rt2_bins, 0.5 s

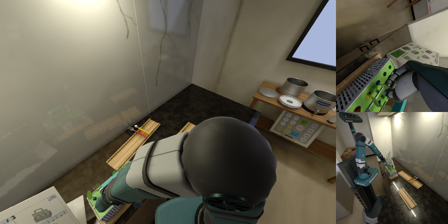R 208 387 177, 58 4 -81, -50 80 -32, 7, tips 14 33 124, 24 56 125, 6 55 125. Base. Camera 22 165 820, 72 -7 -69, -10 -100 0

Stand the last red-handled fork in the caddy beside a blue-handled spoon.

0 128 128 139 128 128 128 221 129 130 128 127 130 128 128 131 129 128 128 128
